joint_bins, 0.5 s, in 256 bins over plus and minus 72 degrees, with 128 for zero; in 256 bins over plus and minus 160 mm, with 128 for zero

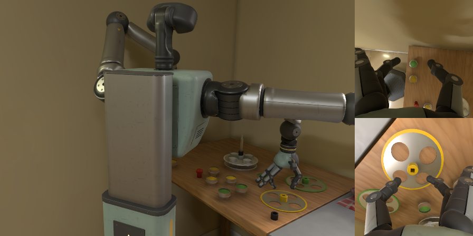R joints 106 88 -119 132 -78 -8 17, 331 -399 65, 1 2 -100, -44 90 1, 56, tips 0 -38 145, 23 101 131, 0 36 146, -23 99 133. L joints 148 21 -138 122 -73 18 -40, 497 276 300, 24 44 -87, 87 -49 0, 59, tips 0 40 145, 23 -101 131, 0 -38 147, -23 -102 129. Torso joints 720. Base. Camera -836 -468 582, 88 41 -22, 42 -91 1

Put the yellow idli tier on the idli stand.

127 130 128 128 128 127 126 113 128 128 128 128 128 128 128 128 128 128 128 128 128 128 128 128 128 128 128 121 128 128 128 128 128 128 128 128 128 128 128 128 128 128 128 128
